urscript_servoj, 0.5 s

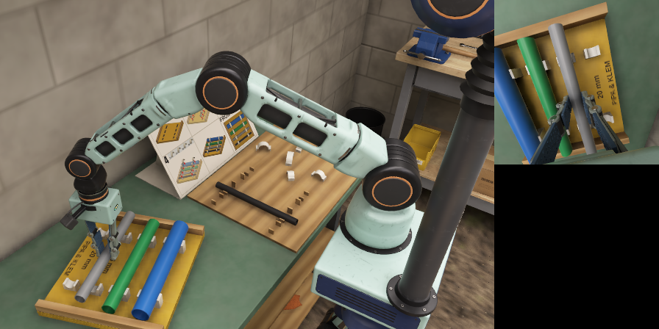R joints -21 58 4 72 -4 50 98, 597 238 74, 1 0 -100, 95 31 0, 24. Torso joints 432. Base. Camera -70 749 943, 38 -69 -61, -87 -50 2
servoj([-0.3615, 1.0084, 0.0659, 1.2522, -0.0781, 0.8800, 1.7054])
rq_move(210)
set_torso([0.432])
set_base([0.000, 0.000, 0.0000])

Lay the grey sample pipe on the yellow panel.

servoj([-0.3623, 1.0395, 0.0631, 1.2407, -0.0780, 0.8609, 1.7025])
rq_move(226)
